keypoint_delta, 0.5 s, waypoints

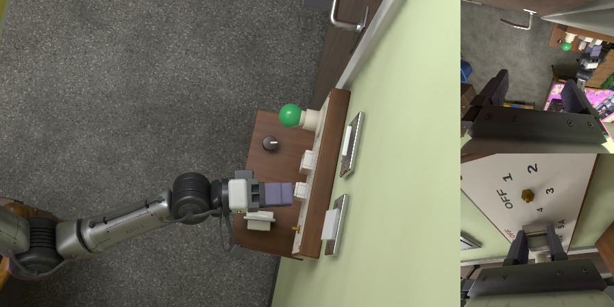R 91 1203 131, 100 0 4, 0 100 0, 34. L 126 883 421, 0 100 0, -21 0 -98, 94. Camera 1393, -1 99 17, 100 1 0

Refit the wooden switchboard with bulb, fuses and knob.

R502498502500512500500488500 L502499500500499500500499500
